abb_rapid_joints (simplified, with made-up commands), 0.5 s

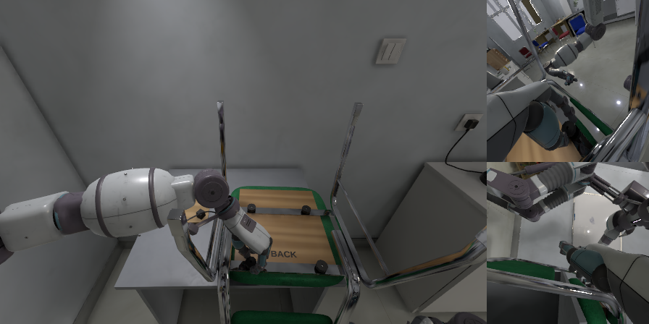R joints 10 22 23 97 111 -100 -153, 441 -319 697, 62 69 -37, -61 72 33, 0, tips 83 118 98, 33 101 130, 7 105 137. L joints 95 40 -84 114 95 -61 -44, 532 -19 840, -1 1 -100, 34 94 0, 1, tips 5 -42 153, 39 -73 154, 9 -55 87. Torso joints 429. Base. Head 0 35. Camera 226 1 1399, 81 0 -58, 0 -100 0
T_ROB_R: MoveAbsJ [10.0,22.4,22.6,97.5,111.0,-100.2,-153.4], v10, fine, tool0;
T_ROB_R: g_MoveTo 0.0;
T_ROB_R: Set_thumb [82.9,118.0,98.3];
T_ROB_R: Set_index [33.1,101.1,129.5];
T_ROB_R: Set_middle [7.2,105.0,137.1];
T_ROB_L: MoveAbsJ [95.1,40.2,-84.0,114.0,95.4,-60.7,-43.5], v10, fine, tool0;
T_ROB_L: g_MoveTo 1.2;
T_ROB_L: Set_thumb [4.9,-42.3,152.7];
T_ROB_L: Set_index [39.1,-72.7,154.1];
T_ROB_L: Set_middle [8.8,-55.1,87.0];
Set_torso [429.2];
Set_base [0.0,0.0,0.0];
Set_head [0.1,35.4];

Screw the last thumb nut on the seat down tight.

T_ROB_R: Set_thumb [83.7,118.0,98.6];
T_ROB_R: Set_index [33.5,101.2,129.9];
T_ROB_R: Set_middle [7.2,105.2,137.1];
T_ROB_L: MoveAbsJ [95.0,40.1,-84.0,113.9,95.5,-60.6,-43.6], v10, fine, tool0;
T_ROB_L: g_MoveTo 17.5;
T_ROB_L: Set_thumb [15.3,-30.8,152.9];
T_ROB_L: Set_index [29.9,-84.9,154.0];
T_ROB_L: Set_middle [8.8,-55.1,86.8];
Set_base [0.1,-0.1,0.0];
